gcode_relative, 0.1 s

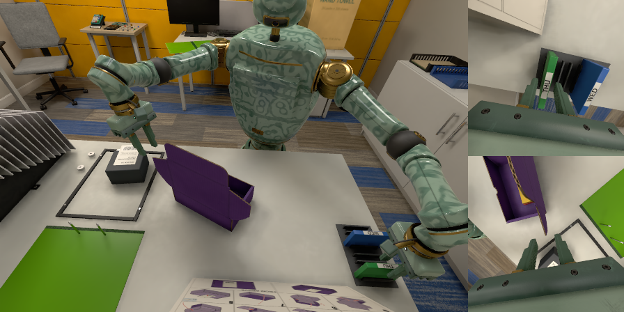R 645 -144 991, -5 19 -98, 100 0 -5, 34. L 540 557 847, 0 -1 -100, -88 -47 0, 32. Base. Camera 936 306 1409, -64 -35 -68, -51 86 4

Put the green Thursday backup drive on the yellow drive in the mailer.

T2 G91 G1 X-0.7 Y0.2 Z-1.7
